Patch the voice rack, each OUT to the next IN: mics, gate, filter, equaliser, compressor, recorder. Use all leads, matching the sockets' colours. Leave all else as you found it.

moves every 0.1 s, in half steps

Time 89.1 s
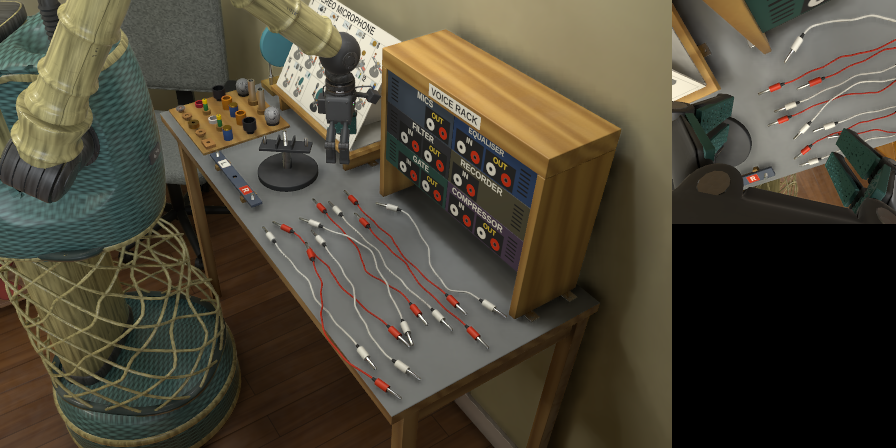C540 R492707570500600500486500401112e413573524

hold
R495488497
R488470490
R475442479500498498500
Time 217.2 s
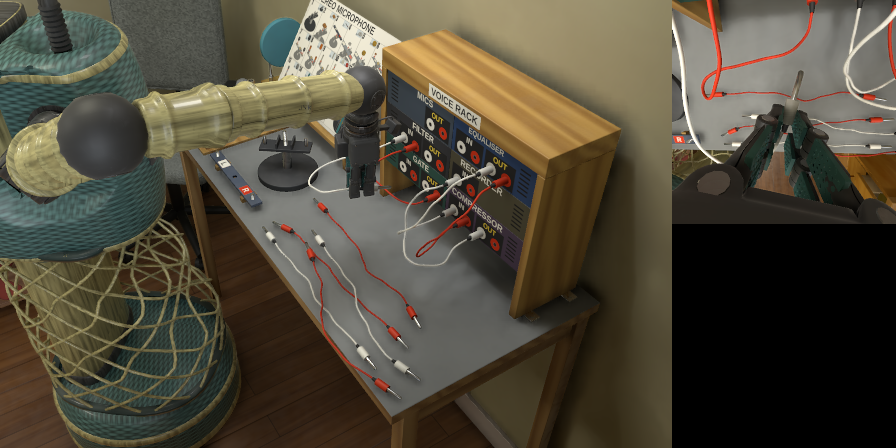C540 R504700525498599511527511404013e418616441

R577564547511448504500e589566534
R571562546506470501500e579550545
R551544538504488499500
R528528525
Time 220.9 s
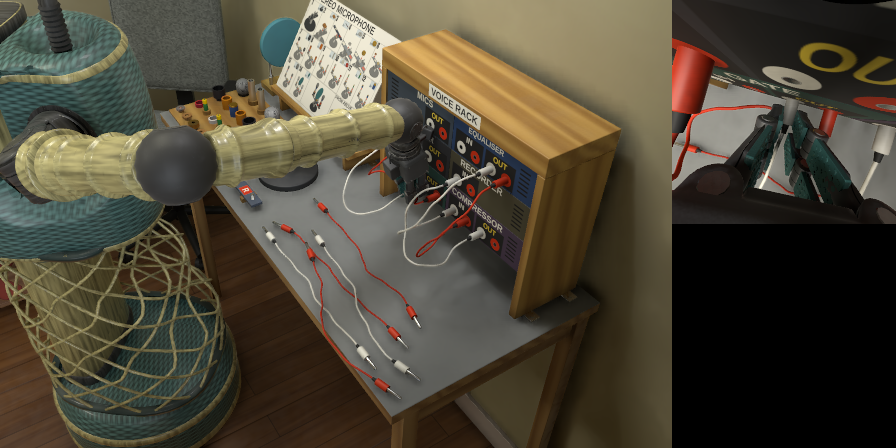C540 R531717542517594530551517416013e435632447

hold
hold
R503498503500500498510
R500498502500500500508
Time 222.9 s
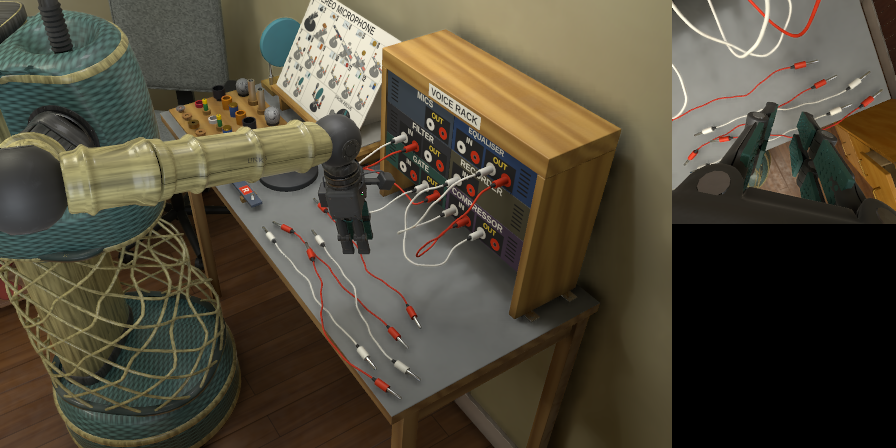C540 R500705485514599504478508403027e392621421

R513558389495552513500e503514493
R515558388495550513500e509516494
R515558388497548513500e511520494
R515560388499546513500e512526491
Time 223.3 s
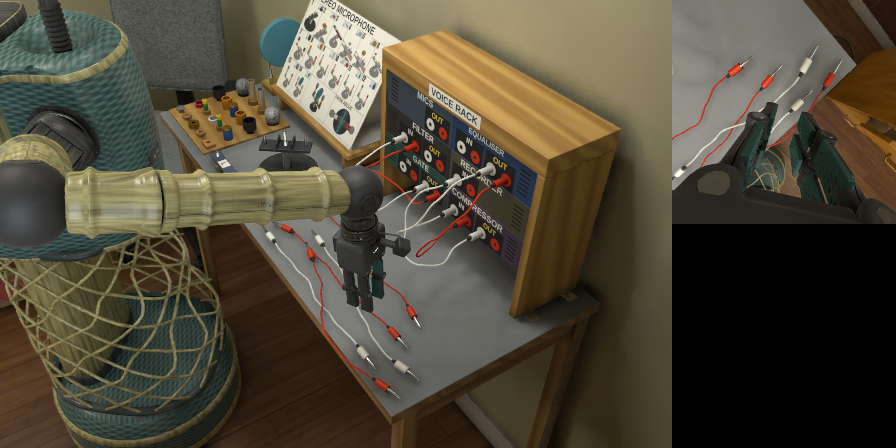C540 R503717461505600499444502417027e393625419

R514566393498534509500e512534487
R512570403499520504500e509538486
R507566435498510502500e508532488
R501552467
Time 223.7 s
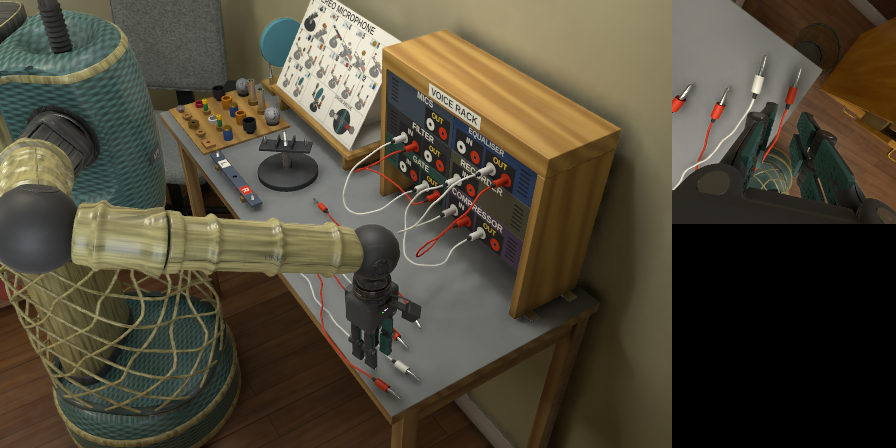C540 R506731443501600499433500426027e395633416

R500528490
hold
R500500502
hold
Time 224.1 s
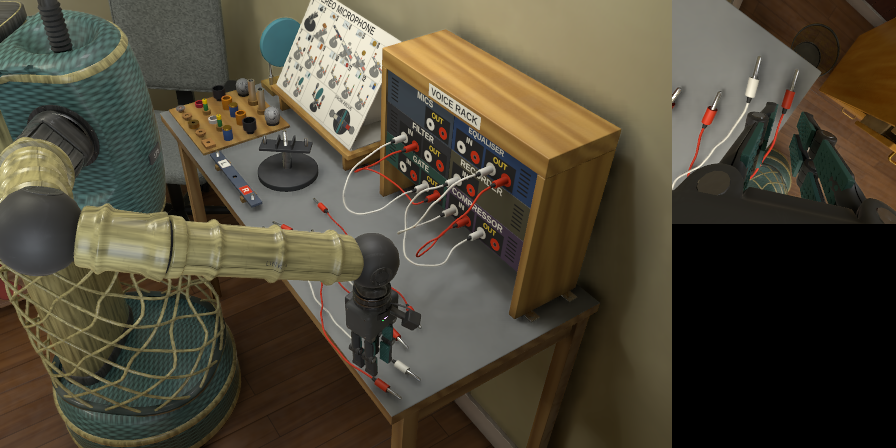C540 R506733443501600498433500426027e396634416

hold
hold
R509516492
R519534484
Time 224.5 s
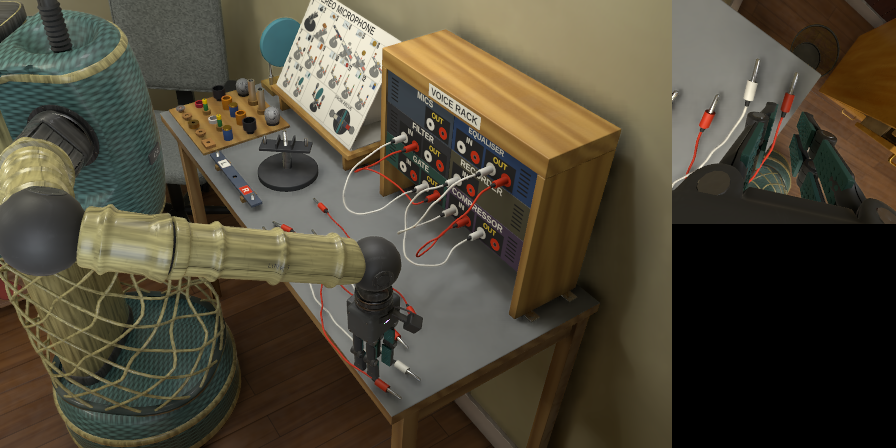C540 R507736441501600498433500426027e397634416

R523546481502502500500
R517546484e523526501
R509536492500500500500e514522499
R502524500
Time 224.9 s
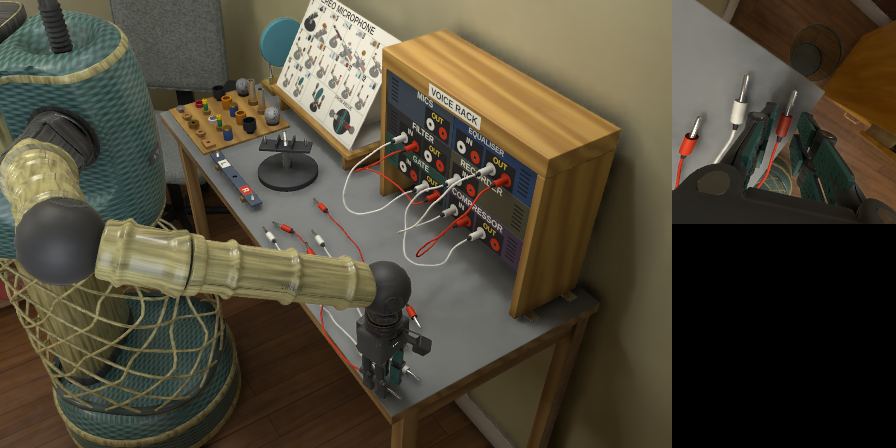C540 R510745438501600499433500426027e402639416

R492512510
R481504518
R478498521
R480498521
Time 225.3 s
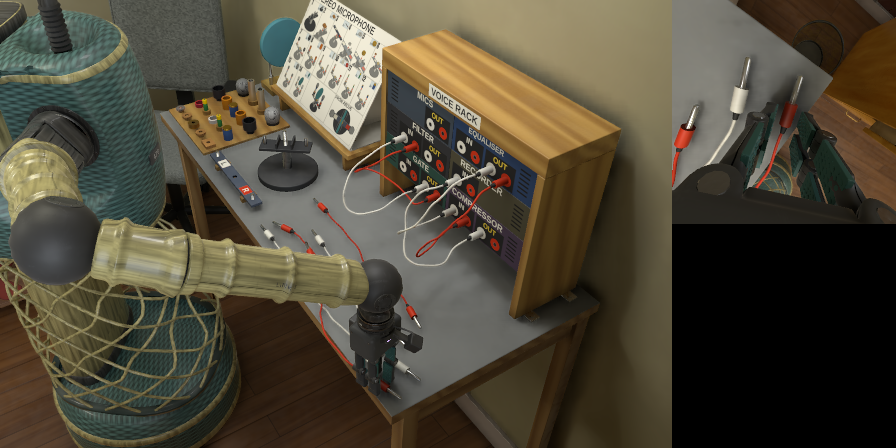C540 R506746442501600499432500426027e400639416

R488502513
R495508505
hold
hold
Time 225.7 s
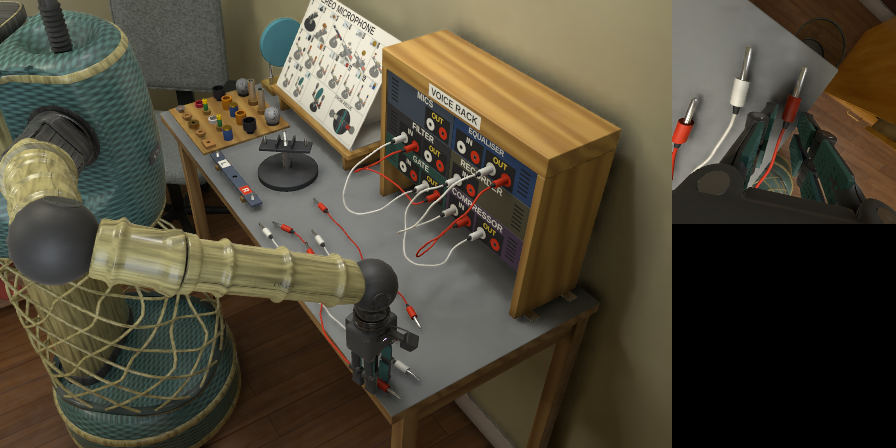C540 R505747443501600499433500426027e400638416

hold
R500500500500500500473
hold
hold
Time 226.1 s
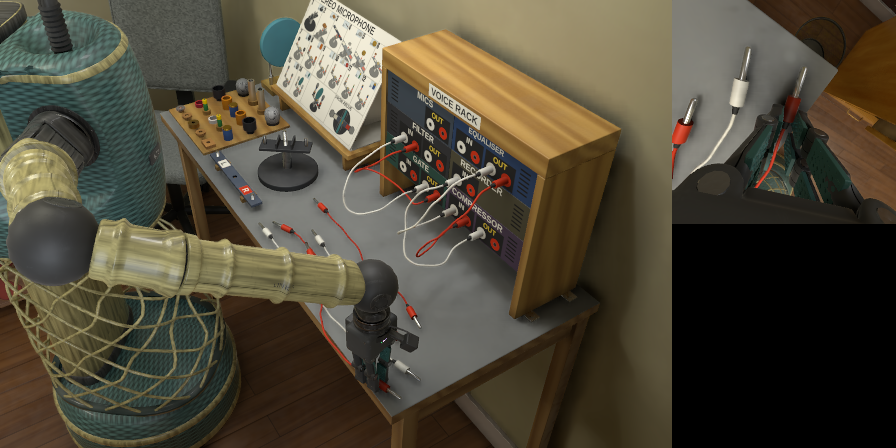C540 R505747443501600499433500426013e400639416

hold
R500494502
R500484502
R500462502e487492497
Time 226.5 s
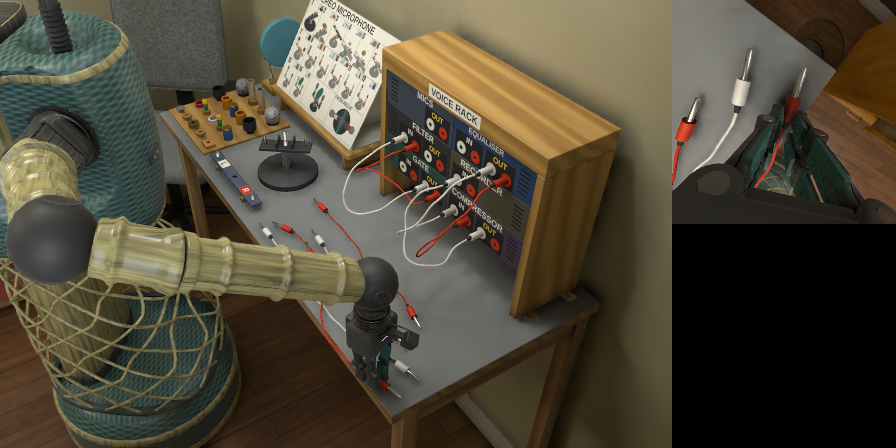C540 R506746443501600499433500426013e399638416

R498434502500496500500e476484495
R503412505503482497500e470482494
R514400516510462492500e469490490
R530414535516446490500e489502494
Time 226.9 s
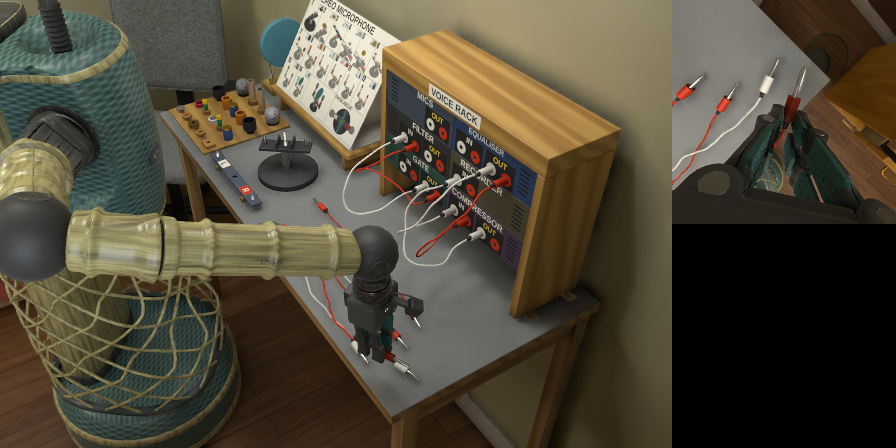C540 R507729444504600503444505417013e393635414

R548440555521436492500e524512505
R564466568523432493500e555520517
R571476575523430495500e573526525
R573480575524432497500e587530537
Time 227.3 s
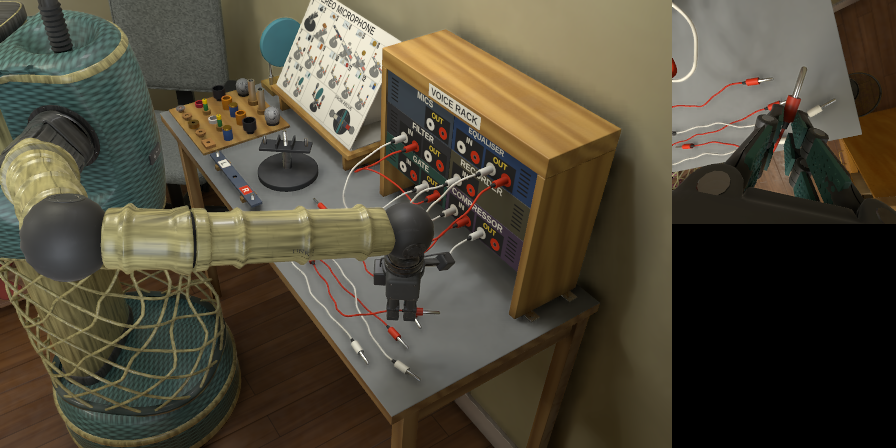C540 R521718460501597523497523403013e403639417

R577482576525432501500e601534550
R582484577525432503500
R584486578522436506500
R582490577515452505500
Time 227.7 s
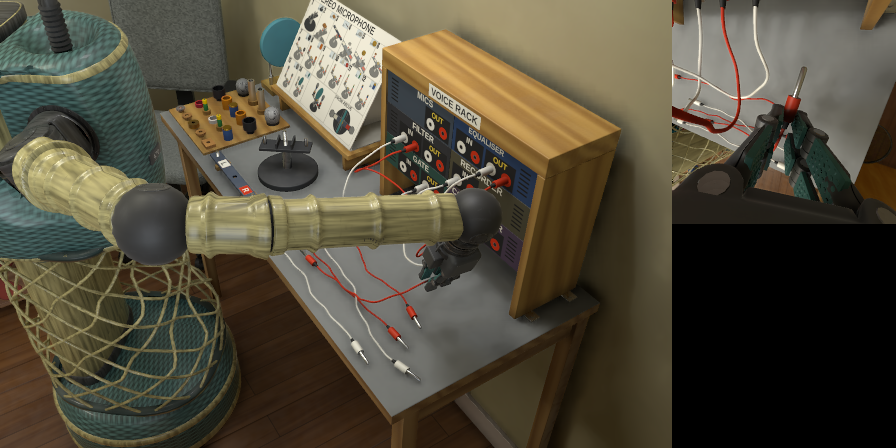C540 R538714476483592537540540418013e427646432

R576494570509472502500
R558498551502488502500e563522564
R535500529
R517502513
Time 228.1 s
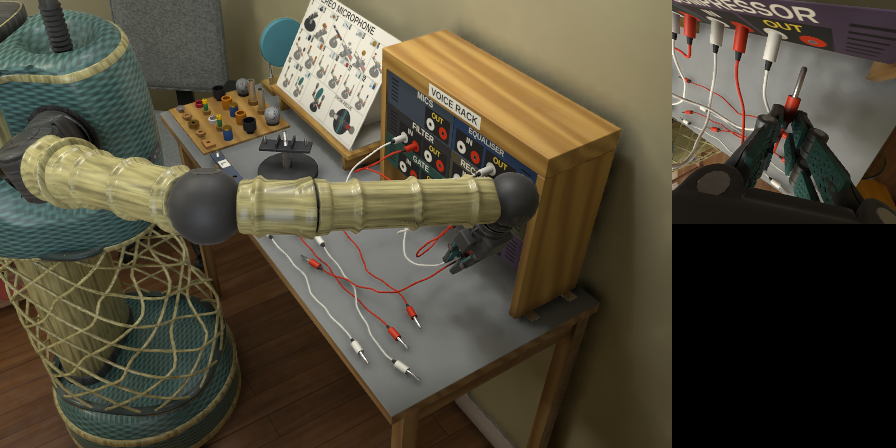C540 R549714485479590537547543422013e443650447

hold
R500500502
hold
hold
hold
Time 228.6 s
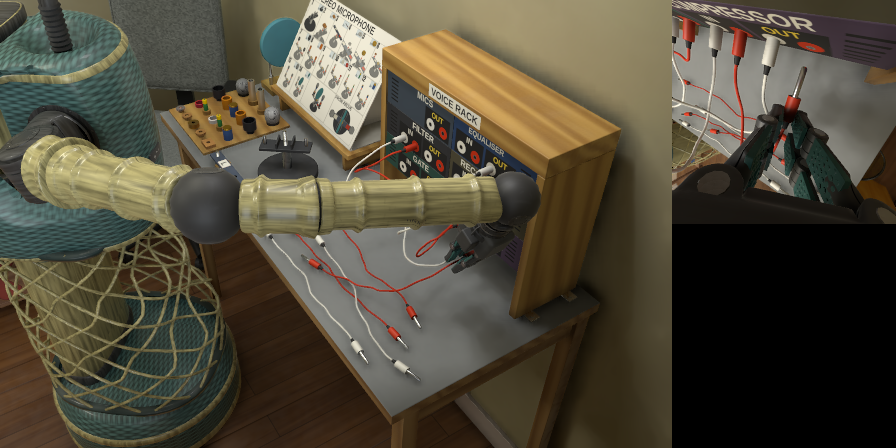C540 R550714485479591537547542422013e444650448

R505498503
R511498506
R514498507
R512500510
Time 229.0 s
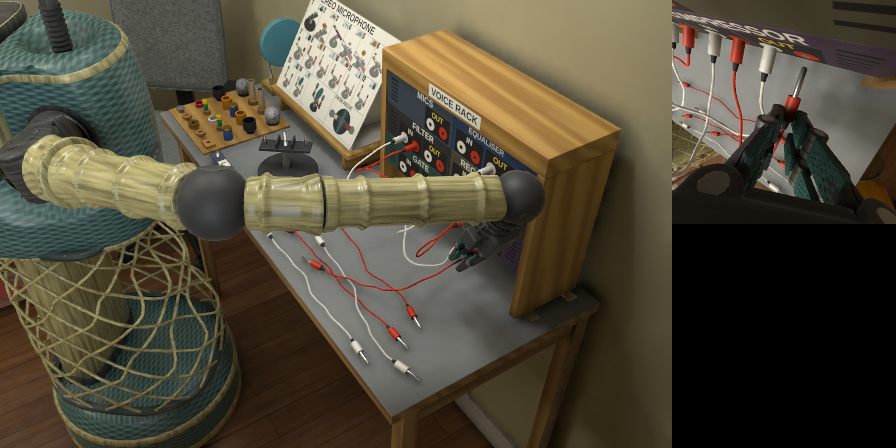C540 R552714486479591537546542422013e445651450

R511504512
R511506512
R512504510
R510498508
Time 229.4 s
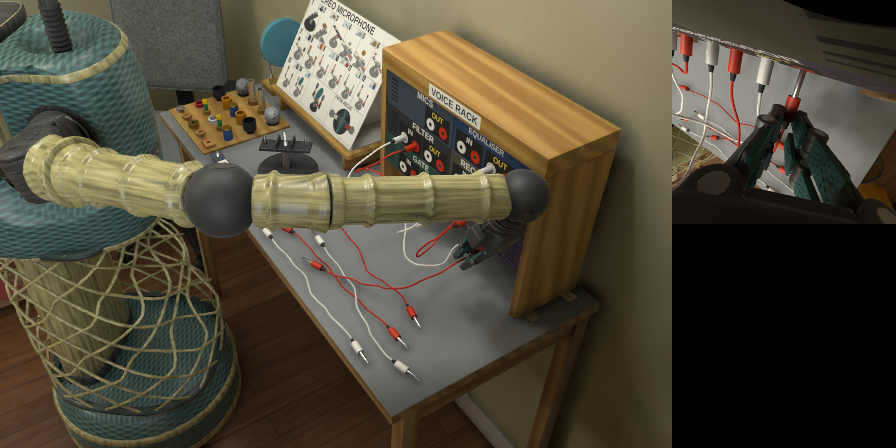C540 R554715488479590537547543422013e448652453

R508496507500500498500
hold
R500498500
hold
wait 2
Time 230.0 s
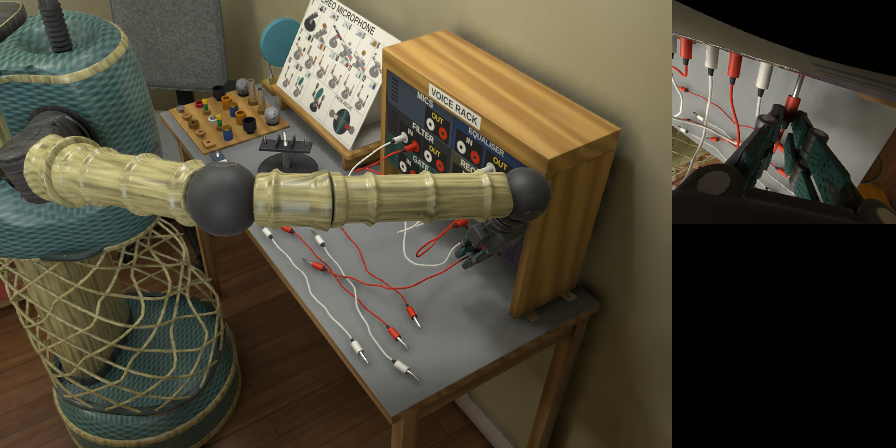C540 R555715489479591537547542422013e448652454

R503500503506506491500
R508502507512510481500
R509502506515514474500
R512500508517516472500
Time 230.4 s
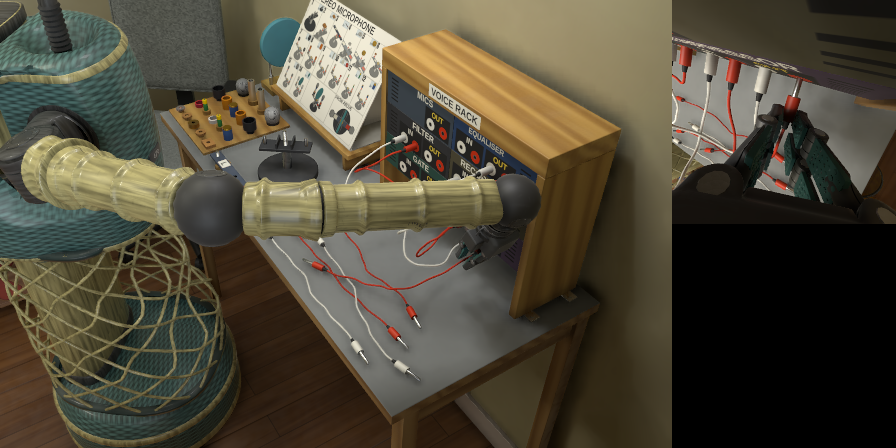C540 R556716490490590543547542423014e443652447

R517498513513514477500
R521498514509508486500
R524496515
R526496517503504493500
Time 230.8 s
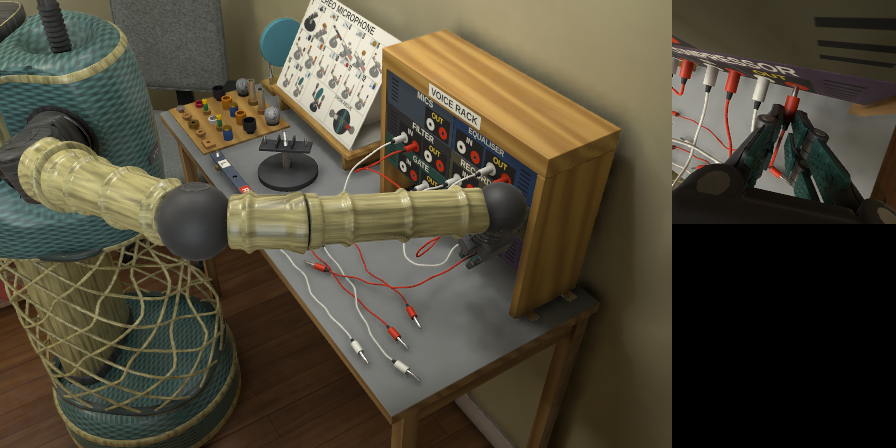C540 R557716491500587549547543423013e440653442

R528496519
R529498520
R524498517
hold
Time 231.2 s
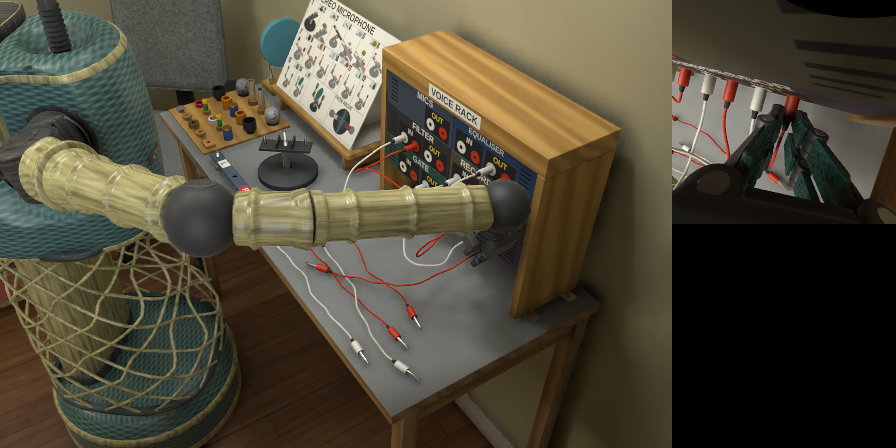C540 R560716492501587549547542423013e442653444

R510498508
R503498503
R501498504
R503496503e494508491
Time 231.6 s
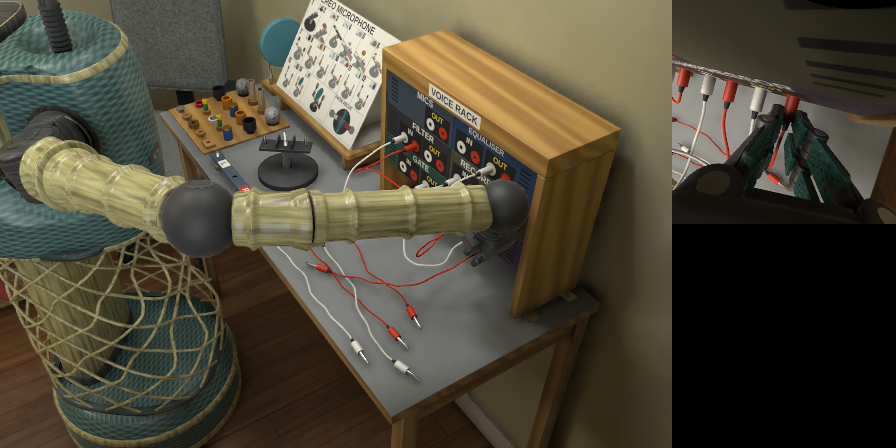C540 R560716492502587549547542422013e441653443

hold
R503496503
R502496502502500498510
R500496502502500498508
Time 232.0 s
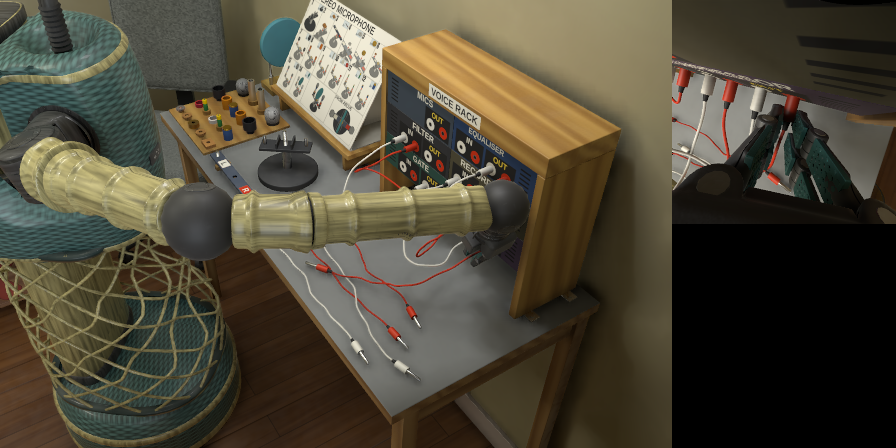C540 R560716492502587549547542422013e441654443

R500496500
R495494495500500500500
R494484491
R485466477
